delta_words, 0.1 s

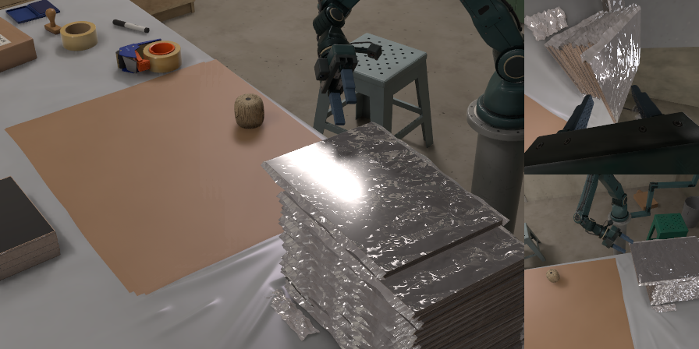R 130 911 1502, 9 44 -89, 24 -88 -41, 68. Camera 1198, -2 58 82, 100 4 0

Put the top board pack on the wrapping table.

R right 2 down 23 near 17 tipnear 6 tipright 3
